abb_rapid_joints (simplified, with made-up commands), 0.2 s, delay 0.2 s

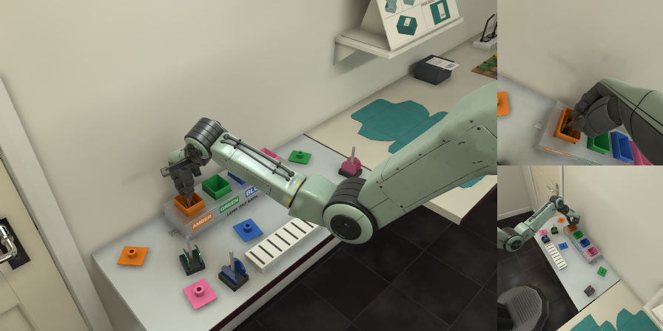R joints -14 27 79 -17 -73 28, 744 122 122, 0 0 -100, 97 -24 0, 0, tips 20 47 149, 31 64 150, 9 63 150, -14 49 74. Torso joints 775. Base. Camera 34 570 843, 57 -54 -62, -71 -70 -4
MoveAbsJ [-13.8,26.9,78.9,-17.1,-73.0,28.0], v10, fine, tool0;
g_MoveTo 0.0;
Set_thumb [19.9,46.6,148.9];
Set_index [30.9,64.4,150.0];
Set_middle [8.6,62.6,150.2];
Set_ring [-13.6,49.3,73.8];
Set_torso [775.3];
Set_base [0.0,0.0,0.0];

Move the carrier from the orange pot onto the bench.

MoveAbsJ [-13.8,28.7,84.5,-16.6,-80.0,25.8], v200, fine, tool0;
Set_thumb [19.7,50.5,147.8];
Set_index [30.8,63.1,149.0];
Set_middle [8.3,59.8,148.9];
Set_ring [-13.5,49.4,73.7];
